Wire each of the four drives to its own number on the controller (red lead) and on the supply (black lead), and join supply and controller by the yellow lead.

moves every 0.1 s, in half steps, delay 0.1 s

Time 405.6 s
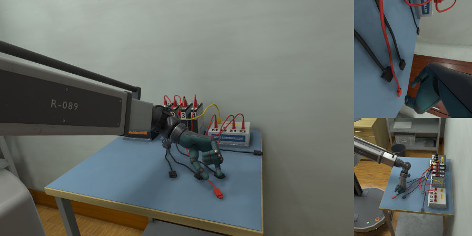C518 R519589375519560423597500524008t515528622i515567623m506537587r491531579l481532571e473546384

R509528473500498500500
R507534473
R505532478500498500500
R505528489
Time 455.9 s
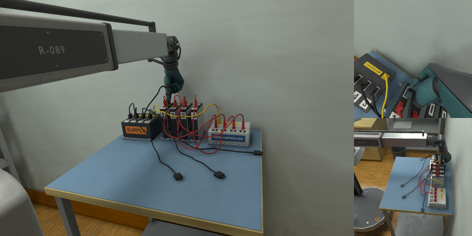C518 R489556484478593471533535588000t513536624i516559622m507533570r492528564l483531556e485500449

hold
hold
Rt509549470i507464482
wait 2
R502516501t508547473i506467484m500500501r499500500l500500502
R501508498t505528486i503482493m500500503r499501505l500501504
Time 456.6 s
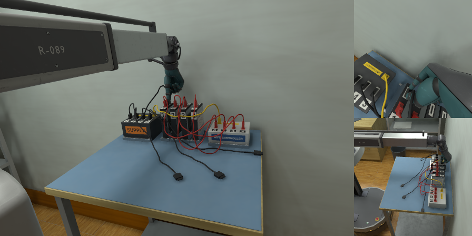C518 R489556484478593471533535588000t513535624i517558622m507533570r492528564l483531557e485500449

R501502498t502502496i499502500m500502508r499501506l500501507
R501498498t502490498i498511501m500502509r499502512l500501512
R501490498506498496500t502489498i498511501m500502507r500502509
R500482496511498489500t502489499i499510501m500501504r500502506
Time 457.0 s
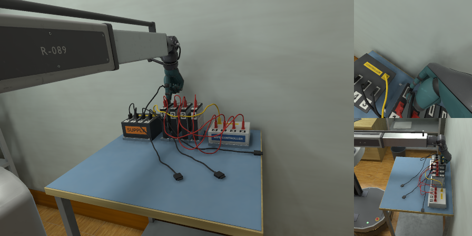C518 R489555484480594473533533589007t515529622i515567623m507535579r491530576l482532567e484499447

R497486492515498480500t501495500i500503501m500501503r500501502l500501503
R495490491519498476500t500499500m499501503l500501502
R494494493522498475500t500502500m499501503
R494496493523496473500i500499500m500501503
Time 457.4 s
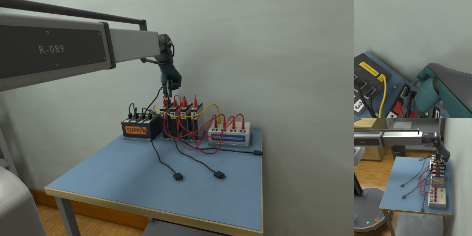C518 R488553483494598484535517592014t515524622i515571623m506536582r491532578l482532570e478498441

R496496494518496477500l500500501
R496496494513498484500m500500502
R499500497507500490500m500500502
hold
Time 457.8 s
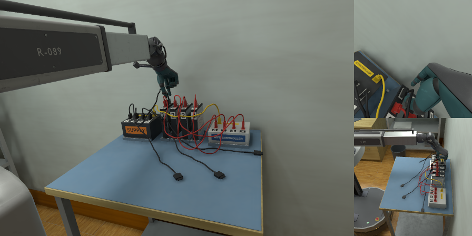C518 R488552482510599496535500594012t515526622i515570623m506536586r491532579l482532570e469501432

Rm500500501
hold
hold
hold
R518468493501502498500t500499501
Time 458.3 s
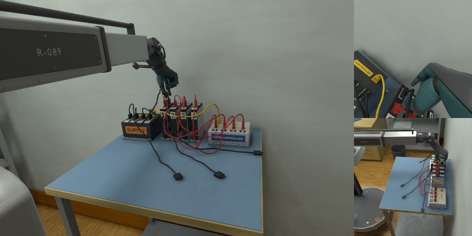C518 R488552482510599496535500594012t515526622i515570623m506536586r491532579l482532570e469501432

R531440483499502497500t500498501i500501500
R523440456495504496500
R507454429493506495500t500499500
R487474408494508493500
